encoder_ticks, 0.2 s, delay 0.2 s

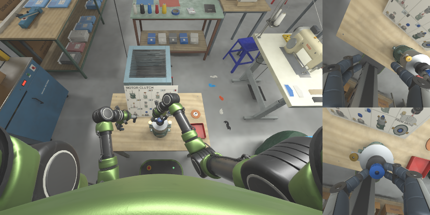R joints -24 4 93 40 -94 96, 429 11 989, 0 -1 -100, 37 -93 1, 32, tips 0 -24 145, 12 25 146, -12 24 146. L joints 11 -17 122 38 -90 114, 376 213 1039, 0 0 -100, 50 -87 0, 66, tips 0 42 145, 12 -41 147, -12 -41 147. Torso joints 838. Base. Head 0 63. Camera 96 1 1824, 45 0 -89, 0 -100 0
1774,2095,3104,2500,977,3143,32,0,-24,145,12,25,146,-12,24,146,2179,1849,3440,2476,1025,3340,66,0,42,145,12,-41,147,-12,-41,147,838,0,0,2048,2048,2764

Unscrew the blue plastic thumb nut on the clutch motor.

1709,1998,3212,2237,1350,3798,38,0,-28,145,12,27,146,-12,27,146,2178,1850,3439,2476,1025,3340,66,0,42,146,12,-41,147,-12,-41,147,838,0,0,2048,2048,2764
